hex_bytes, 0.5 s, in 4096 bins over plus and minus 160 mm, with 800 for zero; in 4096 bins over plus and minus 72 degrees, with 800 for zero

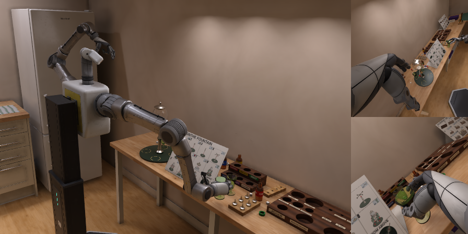R 275 853 1504, 7 34 94, 100 0 -7, 47, tips 13 19 134, 26 84 135, 7 81 135, -11 47 60. L -491 258 2156, 3 98 -18, -99 0 -14, 99, tips 9 6 133, 26 -109 135, 7 -109 135, -11 -44 72. Base. Camera 1782, 1 30 95, 100 -3 0

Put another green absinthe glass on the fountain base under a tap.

9184F19258357F87F1B028008008008008008008008008008008008007FF7FB8018008008000A6800800800800800800800800800800800800800800800
